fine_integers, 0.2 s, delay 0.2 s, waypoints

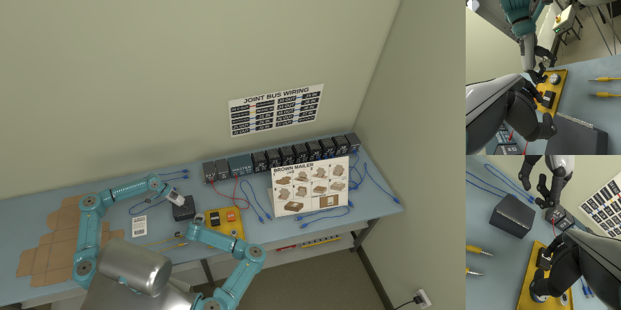R 454 4 116, 0 1 -100, 98 20 0, 17, tips 17 25 106, 17 69 107, 6 43 74. L 515 129 165, 16 -2 -99, 11 99 0, 14, tips 17 -26 107, 17 -68 108, 6 -43 74. Base. Camera -89 -418 1492, 59 23 -78, 31 -95 -5
45426,430,11571,-19820,-24347,-91,1651,1695,2455,10631,1736,6902,10713,636,4311,7367,51510,12917,16494,1716,29793,-150,1406,1741,-2649,10691,1748,-6770,10798,634,-4339,7450,0,0,0

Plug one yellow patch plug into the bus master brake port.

45654,398,11382,-19891,-24238,-78,1710,1690,2459,10631,1733,6877,10736,638,4351,7297,51795,12872,16300,1627,29853,-90,1448,1803,-2527,10595,1748,-6762,10800,632,-4368,7476,-1068,698,37
